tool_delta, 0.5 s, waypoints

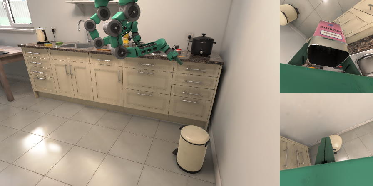R 354 316 1263, 71 59 -38, -48 0 -88, 0. L -7 267 1704, 24 97 10, -37 0 93, 73. Base. Camera 1271, 1 41 91, 100 -2 0

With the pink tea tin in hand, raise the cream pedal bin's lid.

R398500574 L533500622500500500489 B500500500
